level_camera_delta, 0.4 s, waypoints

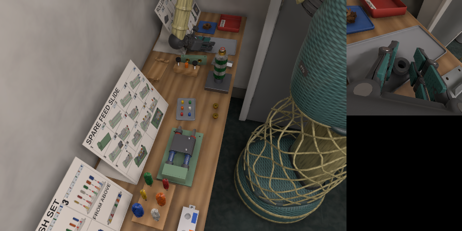R 148 981 1179, 75 49 44, 51 0 -86, 32. Base. Camera 1021, -4 82 58, 100 5 0

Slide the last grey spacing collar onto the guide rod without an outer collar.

R436409407468485524468 B500500500
